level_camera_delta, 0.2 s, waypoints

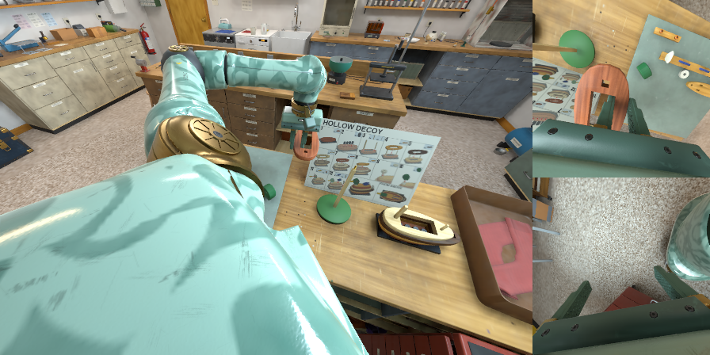R 104 747 -403, -25 89 -38, -25 31 92, 110. L 102 370 470, 0 100 0, -98 0 19, 22. Base. Head 69 48. Camera 1482, 0 75 66, 100 0 0

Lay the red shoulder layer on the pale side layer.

R500500500 L552475482500527500478 B500500500
